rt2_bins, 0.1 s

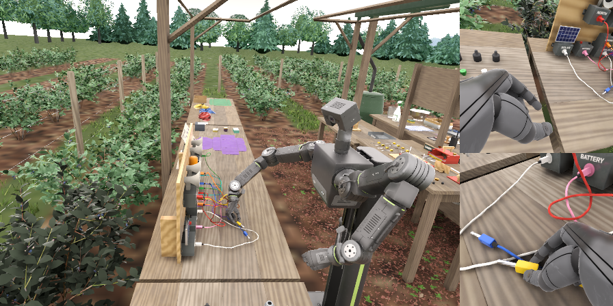R 480 -148 815, -51 45 -73, 80 57 -20, 1, tips 12 30 104, 13 50 105, 6 38 54, -8 34 49, -18 34 44. L 272 369 1021, -5 -75 -66, -98 -9 18, 11, tips 13 -23 105, 13 -57 106, 5 -37 62, -9 -33 55, -18 -33 50. Base. Camera 653 1234 1739, -7 -93 -35, -100 6 5

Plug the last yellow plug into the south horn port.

0 121 126 135 128 131 124 255 128 128 128 128 128 128 128 128 128 128 128 128 128 128 128 128 128 128 128 128 128 219 128 128 128 128 128 128 128 128 128 128 128 128 128 128 128 128 128 128
